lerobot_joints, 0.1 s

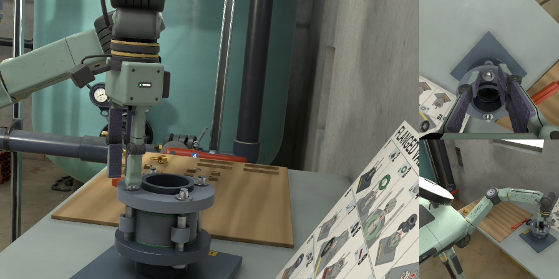R joints -6 115 82 81 -113 -101 -112, 655 -338 170, 0 0 -100, -56 83 0, 30. Torso joints 582. Base. Camera 827 -1082 376, -9 98 -20, 99 10 8
{"j1.pos": -6.1, "j2.pos": 114.7, "j3.pos": 82.4, "j4.pos": 80.8, "j5.pos": -113.5, "j6.pos": -100.7, "j7.pos": -112.5, "grip.pos": 25, "t1.pos": 582.2, "forward.pos": 0.0, "left.pos": 0.0, "turn_left.pos": 0.0}

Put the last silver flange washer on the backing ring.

{"j1.pos": -9.5, "j2.pos": 116.2, "j3.pos": 80.1, "j4.pos": 81.7, "j5.pos": -115.1, "j6.pos": -102.4, "j7.pos": -106.7, "grip.pos": 29, "t1.pos": 582.0, "forward.pos": 0.0, "left.pos": 0.1, "turn_left.pos": 0.0}
